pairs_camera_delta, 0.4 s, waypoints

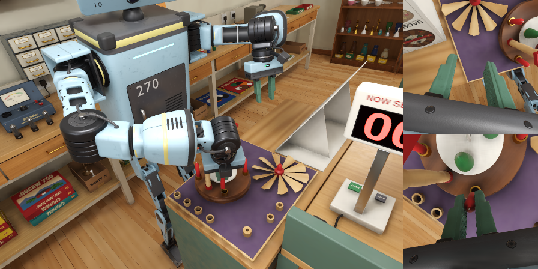R 62 125 747, 5 59 80, 99 -16 5, 12. L 209 -124 814, 16 89 43, -95 26 -18, 36. Base. Camera 665, -10 -81 -58

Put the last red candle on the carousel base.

R: position x=+4 y=+7 z=+10 rotation rx=-0.2 ry=+0.4 rz=-0.2 grip=-12 | L: position x=-1 y=-1 z=-1 rotation rx=-0.1 ry=+0.1 rz=+0.0 | base forward=+0 left=+0 turn_left=+0.0
